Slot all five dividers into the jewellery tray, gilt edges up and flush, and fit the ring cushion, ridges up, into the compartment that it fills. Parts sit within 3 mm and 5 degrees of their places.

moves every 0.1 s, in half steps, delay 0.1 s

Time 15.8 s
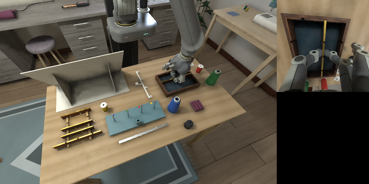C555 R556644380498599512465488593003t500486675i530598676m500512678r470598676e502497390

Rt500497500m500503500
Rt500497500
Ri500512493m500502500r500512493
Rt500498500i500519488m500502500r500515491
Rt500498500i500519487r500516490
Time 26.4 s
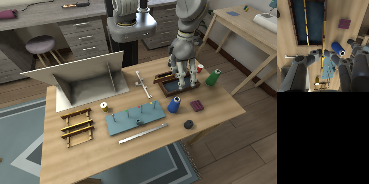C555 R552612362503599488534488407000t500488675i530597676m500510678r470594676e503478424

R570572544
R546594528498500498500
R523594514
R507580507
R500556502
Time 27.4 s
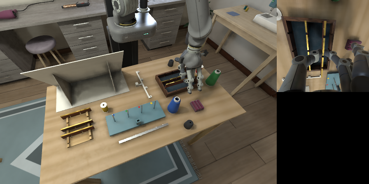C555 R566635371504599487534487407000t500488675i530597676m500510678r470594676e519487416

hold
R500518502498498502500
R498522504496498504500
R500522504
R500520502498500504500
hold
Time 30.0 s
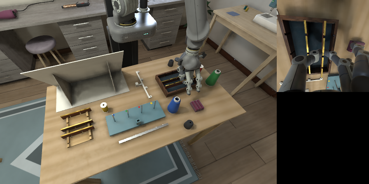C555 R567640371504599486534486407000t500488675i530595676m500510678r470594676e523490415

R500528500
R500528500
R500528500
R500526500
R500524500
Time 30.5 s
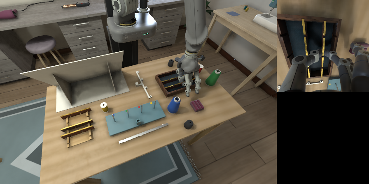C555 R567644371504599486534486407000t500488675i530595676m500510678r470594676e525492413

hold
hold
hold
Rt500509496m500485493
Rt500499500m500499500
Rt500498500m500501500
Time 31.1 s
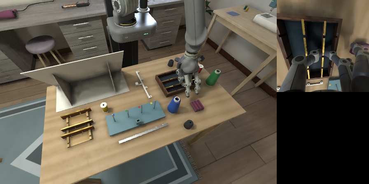C555 R567644371504599486534485407000t500488675i530595676m500510678r470594676e526492413

R498514500t500497500m500502500
Rt500497500m500503500
Rt500495500i500508496m500505500r500509496
Ri500519490r500516491
Ri500520488r500517491
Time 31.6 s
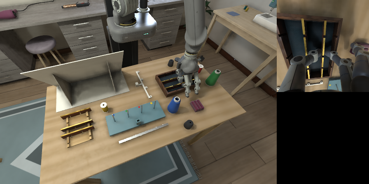C555 R566644371504599486534486407008t500483675i530599674m500515678r470598674e526492413

Ri500519488r500516490
Ri500512490r500513491
R502508500i500509493m500502500r500512491
R500500500
R500486500i500503498m500501500r500505496
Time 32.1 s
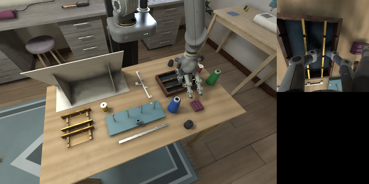C555 R567643371504599486534485407013t500481676i530624658m500517678r470623658e525491414

R498470500
R488450497500500502500
R471432491499500506500
R447430481501500508500
R422442473501500508500
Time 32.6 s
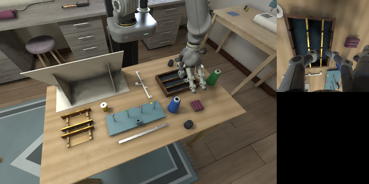C555 R562627370502599485535486407013t500481676i530625657m500517678r470624657e512482421

R403460465499502510500
R395474462499502510500
R391488462499502512500
R389498462499502512500
R387506462499500512500
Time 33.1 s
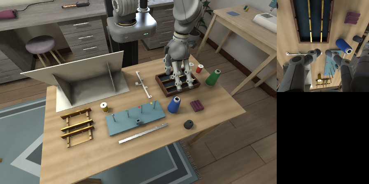C555 R534615360494599484535488407013t500481676i530625657m500517678r470624657e499477427

R387510462499500514500
R389512462499502514500
R389514462499502514500
R387514462497502514500
R387514460497502514500
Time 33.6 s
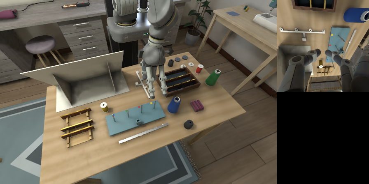C555 R503614350483597484536491407013t500481676i530625657m500517678r470624657e493476425

R389512460497502514500
R389514460497502514500
R387514462499500514500
R387514462497500512500
R389514460497502512500
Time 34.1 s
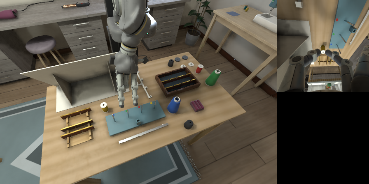C555 R472614339472594483536494407013t500481676i530625657m500517678r470624657e490478418

R389516462497502514500
R389520460497500514500
R389526460497500512500
R389534462497500510500
R393546462497500510500
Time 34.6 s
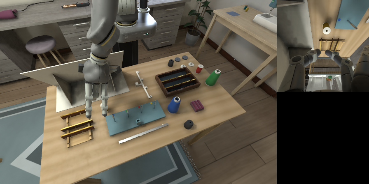C555 R440617329462591482535496407013t500481676i530625657m500517678r470624657e485484405

R403560465497502510500
R418576471497500510500
R442580479497500508500
R469576487
R488562495498500504500
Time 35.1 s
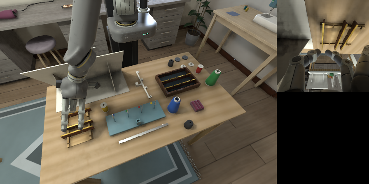C555 R418631321455587482534498406013t500481676i530625657m500517678r470624657e482497386

R498542498
R502526498
hold
R500514500
R502514500
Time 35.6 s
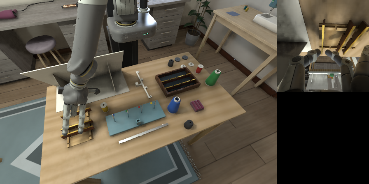C555 R417637321454587481535497406013t500481676i530625657m500517678r470624657e484501383

hold
hold
R500526502498500500500t500502500m500498500
R502536504t500503499i500499501m500494498r500499500
R502542502t500502500i500500499m500498500r500500499
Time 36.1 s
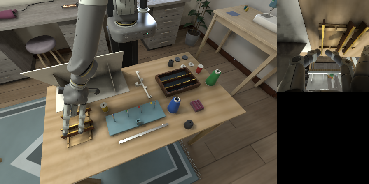C555 R417640321454587480535497406010t500482675i530624657m500516678r470624658e486502382

R500538500t500504499i500499501m500493498r500499500
R500534500t500499501i500501499m500502501r500502499
R500526500t500503499i500501499m500494498r500499501
Rt500499501i500503497m500503501r500501500
Ri500502498
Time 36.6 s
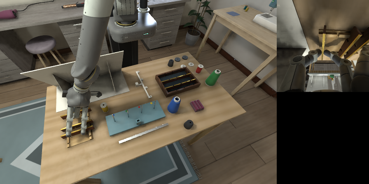C555 R417644321454586480535497406004t500484675i530622659m500512677r470624658e487506379

Ri500503497
Rm500502501
hold
Rt500505500m500496500
Ri500502498m500495500
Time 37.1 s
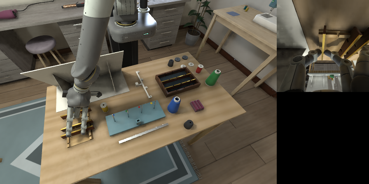C555 R417644321454587480535496406009t500483676i530623659m500515678r470625657e487506379

Rt500505500m500495500
Rt500501500m500499500
Rt500507497i500501499m500489495r500498501
Rt500513493i500497502m500479489r500495505
Rt500518491i500493506m500472485r500493506
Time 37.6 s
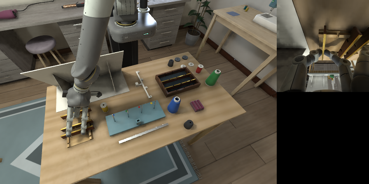C555 R417644321454587480535496406000t500488676i530622660m500511678r470622659e487506379

Ri500491507r500492506
R498516502500500500500i500491507r500492506
Rt500517492i500490507r500492506
R498514504i500492506r500492505
Rr500492505
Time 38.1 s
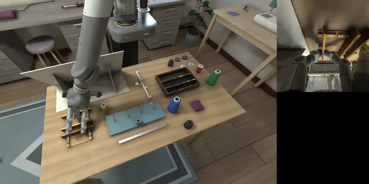C555 R418644321455587479535495406000t500488675i530618663m500510677r470612667e487506379

Ri500492506r500492505
R498508504i500492506r500492505
R498500504r500492505
R498486504
R498470502i500492506r500497501
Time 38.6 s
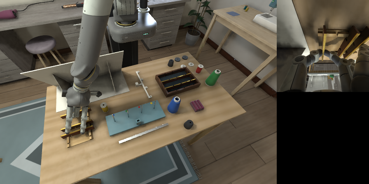C555 R417642321454587479534496406000t500489675i530615665m500510677r470600674e486503381

R502448500t500514493i500493505m500476488
R506426501t500509496m500484493r500499500
R522416504t500508497i500498501m500487494r500497501
R544414506t500510496m500484493
R572434508t500512495i500501499m500481491
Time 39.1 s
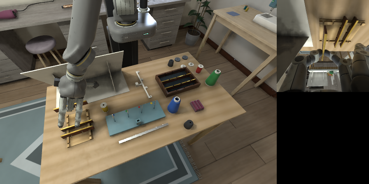C555 R420621322454586479535496406000t500488675i530606672m500511677r470596676e484488398

R597468515t500514494m500478489e531468553
R612496522t500515493m500475488e536480541
R616508529t500517492m500473486
R615512534
R613514540
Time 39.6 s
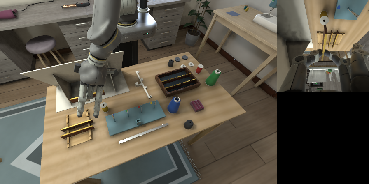C555 R448611328454586479535496406000t500489675i530603673m500510677r470595676e494482411

R610516544
R608516548502498498500
R606514548504490496500
R602512549509478495500
R600512549511468493500
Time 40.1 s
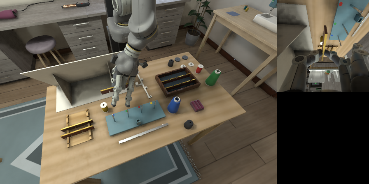C555 R479612340457587478540497408000t500489675i530603673m500510677r470595676e499478422

R596514547511462491500
R594514547511458489500
R592514546509456489500
R590512544507454491500
R588512544507452491500
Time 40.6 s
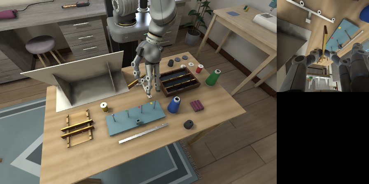C555 R506611353473592472572499430000t500489675i530603673m500510677r470595676e495475432

R586514544505452490500
R587514542501450492500
R587514542499450492500
R589514542499452494500
R589514540497452494500
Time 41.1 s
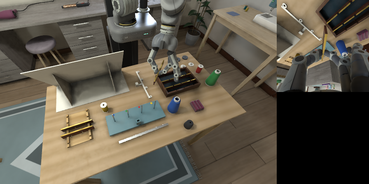C555 R533611366496593464596495474000t500489675i530603673m500510677r470595676e493473439

R591514538495452493500
R587522536492456495500
R579538533490460495500
R568548528490464495500
R541546518494476497500
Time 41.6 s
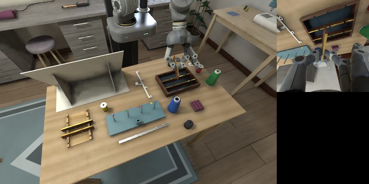C555 R556616376514590459599491514000t500489675i530603673m500510677r470595676e500475438

R517542508496486498500
R508540503496490498500t500516492e534508501
R508540505496490498500t500514494m500476488r500499500e534510499
R508540505496490500500t500509496i500504497m500484493r500498501
R508540503496490500500t500506498m500488495
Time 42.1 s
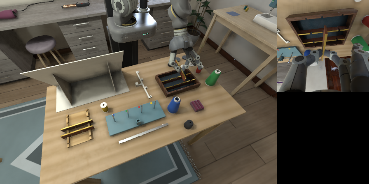C555 R559623377519589458596491525000t500489675i530603673m500511677r470594676e510477436

R506544503496490500500
R504550502496490500500t500507497i500506496r500501500
R504552500496488498500
R504544500t500508496m500486493
R502532502t500510495m500483492
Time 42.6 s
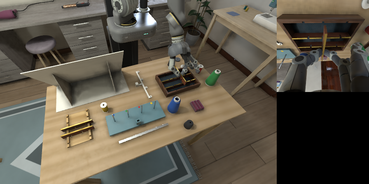C555 R561634378524587457594492534000t500488676i530602674m500511678r470595677e516482426

Rt500509496m500484493r500499500
R500514502500498500500t500507497m500488494
hold
Rr500501499
Ri500505497r500506497
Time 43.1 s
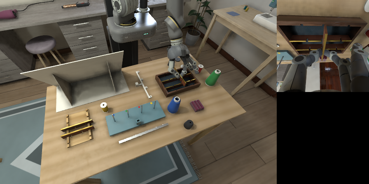C555 R561635378524587457593492535000t500488675i530602674m500511677r470593677e517483425

Rr500512494
Rr500512494
Ri500504497r500511494
Ri500504497r500511493
Ri500504497r500511493
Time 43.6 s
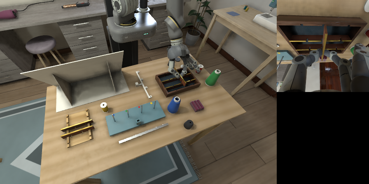C555 R561635378524587457593492535000t500488675i530606671m500511677r470607670e516483425

Rr500511492
Rr500510492
Rm500487495r500510492
hold
hold
